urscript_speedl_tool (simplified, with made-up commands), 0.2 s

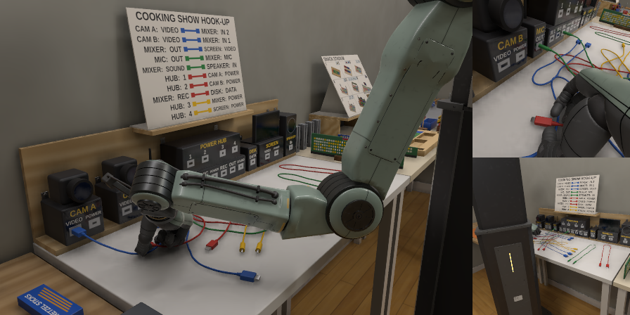R -188 426 776, -38 91 17, 45 2 89, 9, tips 22 36 129, 24 76 131, 8 53 90, -13 48 80. Base. Camera 426, 0 27 96, 100 1 0

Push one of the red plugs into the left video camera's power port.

speedl(in_tool([-0.001, 0.005, -0.001, 0.04, 0.04, -0.03]), a=5)
rq_move(242)
set_thumb([0.001, 0.021, 0.000])
set_index([0.000, -0.021, 0.000])
set_middle([0.000, 0.000, 0.000])
set_ring([0.000, 0.000, 0.000])
set_base([0.000, 0.000, 0.00])
